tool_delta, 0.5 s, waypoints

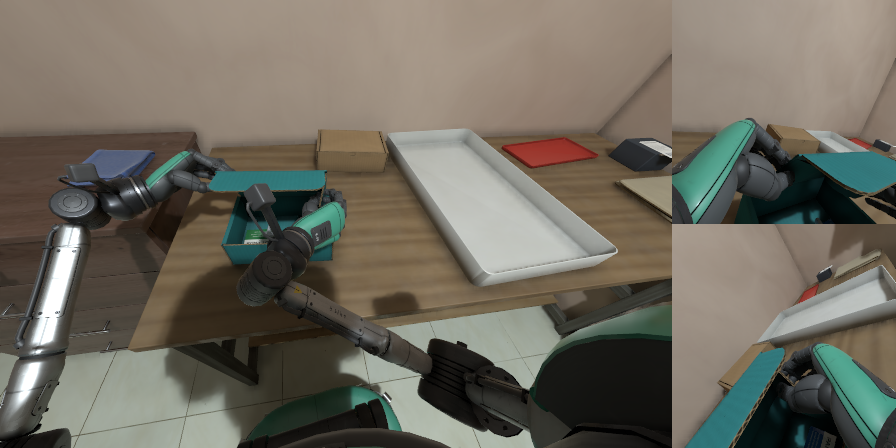R -28 309 347, -23 33 92, 97 -4 26, 1, tips 16 52 121, 21 70 124, 4 66 125, -12 63 121, -28 67 109. L -201 289 371, 90 41 16, 0 37 -93, 1, tips 13 -36 124, 20 -50 125, 4 -53 123, -12 -54 120, -27 -58 109. Base. Head -14 40. Camera 1271, 3 75 66, 100 -4 0

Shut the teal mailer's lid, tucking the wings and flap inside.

R483497500500504499499t499506497i500493499m500497499r500500500l500500500 L496514506499502510499t504480493i500512495m500503498r500501499l500501500 B500500500 E499500
